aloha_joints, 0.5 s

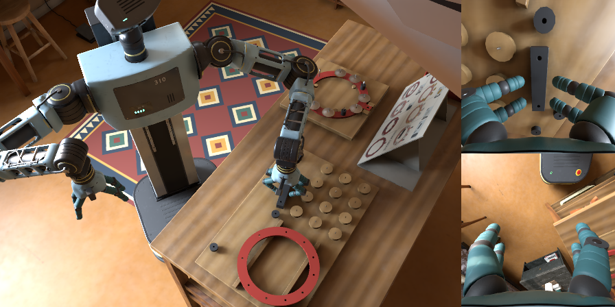R joints 89 72 -69 133 103 -104 -27, 356 -241 215, 0 0 -100, 0 100 0, 112, tips 19 -66 131, 19 66 131, -19 66 131, -19 -66 131. L joints 42 62 -50 110 68 -92 86, 449 292 30, 1 0 -100, -69 -73 -1, 35, tips 19 26 110, 19 -25 109, -19 -25 110, -19 25 109. Torso joints 639. Base. Camera 1077 -71 1248, -56 17 -81, 39 92 -7
[0.733, 1.075, -0.871, 1.917, 1.192, -1.611, 1.508, 0.31, 0.019, 0.026, 0.110, 0.019, -0.025, 0.109, -0.019, -0.025, 0.110, -0.019, 0.025, 0.109, 1.549, 1.251, -1.205, 2.317, 1.793, -1.822, -0.479, 1.00, 0.019, -0.066, 0.131, 0.019, 0.066, 0.131, -0.019, 0.066, 0.131, -0.019, -0.066, 0.131, 0.639, 0.000, 0.000, 0.000]

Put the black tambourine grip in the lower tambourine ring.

[0.692, 1.064, -0.894, 1.891, 1.152, -1.555, 1.499, 0.31, 0.019, 0.026, 0.110, 0.019, -0.026, 0.110, -0.019, -0.025, 0.110, -0.019, 0.025, 0.109, 1.549, 1.251, -1.205, 2.318, 1.793, -1.822, -0.479, 1.00, 0.019, -0.066, 0.131, 0.019, 0.066, 0.131, -0.019, 0.066, 0.131, -0.019, -0.066, 0.131, 0.639, 0.000, 0.000, 0.000]
